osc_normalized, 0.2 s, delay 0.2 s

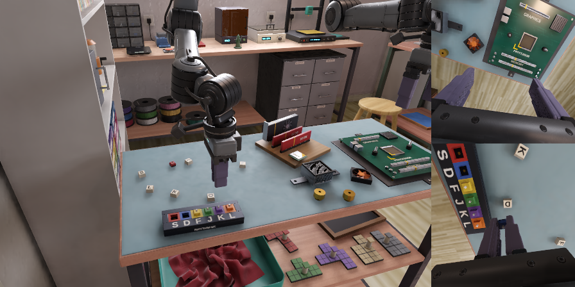R 429 -358 68, 0 0 -100, -98 18 0, 13. L 524 139 217, 0 0 -100, 0 100 0, 94. Base. Camera 908 -599 472, -78 38 -50, 43 90 0

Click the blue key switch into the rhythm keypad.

[0.067, -0.212, -0.055, 0.001, 0.002, -0.020, 0.99, 0.000, 0.000, 0.000, 0.000, 0.000, 0.000, -1.00, 0.000, 0.000, 0.000]
